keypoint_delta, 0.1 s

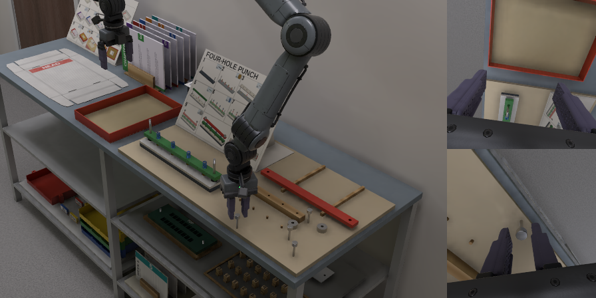R 62 1069 1377, 0 100 0, -96 0 -27, 29. L -357 880 1984, 0 100 0, 74 0 67, 94. Base. Camera 1145, 1 53 85, 100 -2 0

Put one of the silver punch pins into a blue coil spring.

R500507501 L500500500 B500500500
